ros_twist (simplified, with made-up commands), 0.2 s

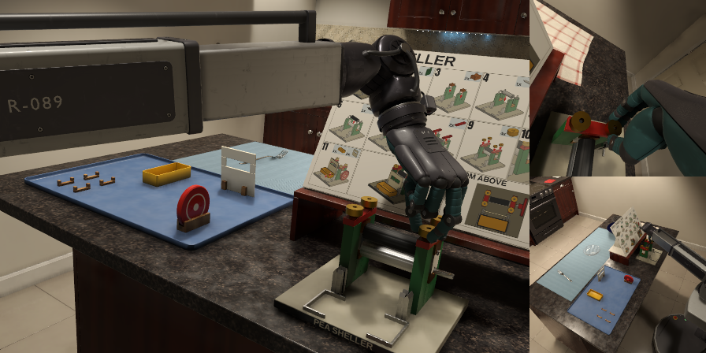R 676 -257 142, 1 1 -100, -20 -98 -1, 15, tips 11 32 121, 23 63 123, 7 62 123, -8 29 69, -17 31 60. Base. Camera 88 -540 381, 67 69 -29, 73 -68 7

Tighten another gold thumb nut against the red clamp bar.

twist: {linear: {x: 0.005, y: 0.000, z: -0.001}, angular: {x: 0.01, y: 0.01, z: -0.66}}
gripper: {position: 0.001}
thumb: {thumb_x: 0.005, thumb_y: 0.013, thumb_z: -0.015}
index: {index_x: -0.001, index_y: -0.012, index_z: -0.007}
middle: {middle_x: -0.002, middle_y: -0.010, middle_z: -0.009}
ring: {ring_x: 0.000, ring_y: -0.003, ring_z: -0.012}
little: {little_x: -0.001, little_y: 0.003, little_z: -0.005}
cmd_vel: {linear: {x: 0.000, y: 0.000}, angular: {z: 0.00}}
